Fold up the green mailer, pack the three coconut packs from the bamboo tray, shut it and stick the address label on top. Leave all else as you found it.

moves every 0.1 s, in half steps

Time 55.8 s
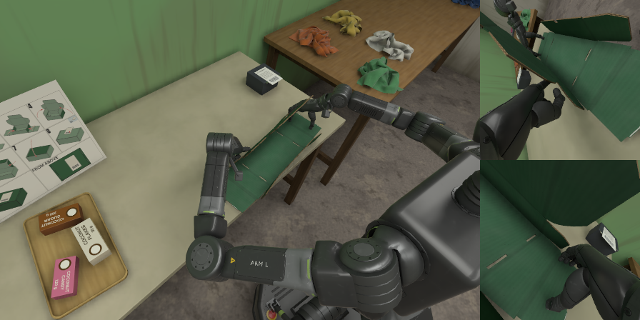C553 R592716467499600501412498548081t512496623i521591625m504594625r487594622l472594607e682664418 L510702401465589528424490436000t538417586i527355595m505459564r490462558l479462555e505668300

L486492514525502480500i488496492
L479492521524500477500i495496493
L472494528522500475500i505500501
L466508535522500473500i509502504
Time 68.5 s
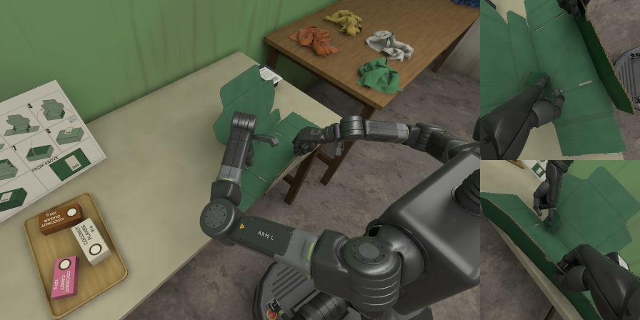C553 R582706416490599504409489540000t516542624i521555626m502551624r487547621l473550609e687671413 L525708392482586453469450419000t538417586i524355595m505459564r490462558l479462555e511663322

L491504454i495512514
L478504434500498498500i500511511
L463500436i504503503
L459484439i505495495e469484435
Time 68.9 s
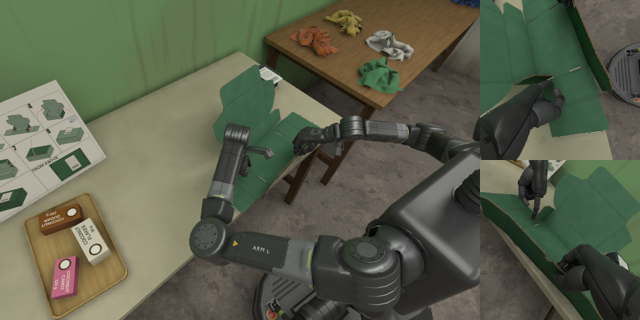C553 R582706416490599504409489540000t516542624i521555626m502551624r487547621l473550609e687671413 L519708379483587453469450419000t538417586i524365605m505459564r490462558l479462555e506665310

L469460435500500500500i504491491
L480442430
L486440429
L501448425
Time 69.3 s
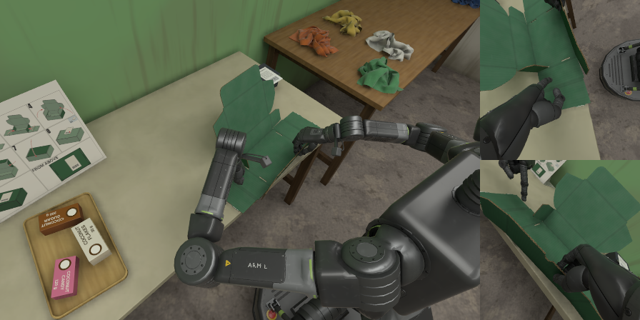C553 R582706416490599504409489540000t516542624i521555626m502551624r487547621l473550609e687671413 L516696364482587454469451418000t538417586i527357598m505459564r490462558l479462555e500659295

L526458423
L545472426
L557482432
L564500449
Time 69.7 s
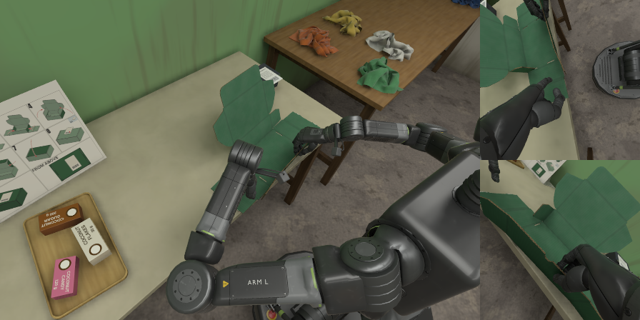C553 R582706416490599505409489540000t516542624i521555626m502551624r487547621l473550609e687671413 L526691348482587454469451418000t538417586i527357598m505459564r490462558l479462555e498656283

L571520470
L561540495
L540556518
L520560531
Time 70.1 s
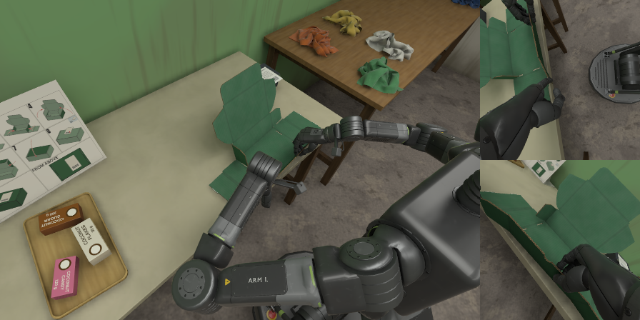C553 R582707416490599505409489540000t517542624i521556626m502550624r487546620l473550609e687671413 L537699347483587454469451419000t538417586i529359600m505459564r490462558l479462555e500661284

Rr501497499 L503554535i499498498
R500522498 L482540538
L462510539
L457492546
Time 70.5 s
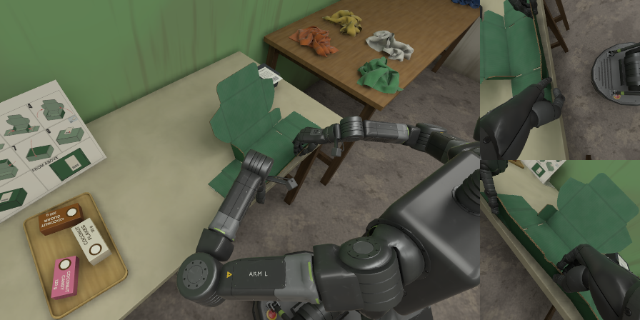C553 R582707416490599505409489540000t517542624i521555626m502550624r488546621l473550609e687671413 L533705355483587453469450419000t538417586i527356597m505459564r490462558l479462555e501665288

R500524498 L465482555i499498497
L481484562i499496495
L498490564i499496493
L515496563i498496493
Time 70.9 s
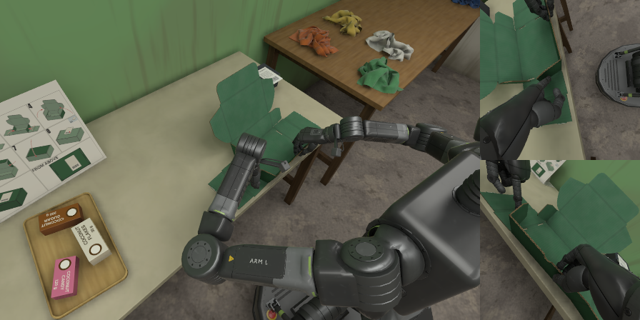C553 R582707416490599505409489540000t517542624i521555626m502550624r488546621l473550609e687671413 L530703368483587453469450419000t538417586i527354594m505459564r490462558l479462555e503664299

L529500561i498496493
L541502551i499495493
L551502540i501496493
L543502525i504496493
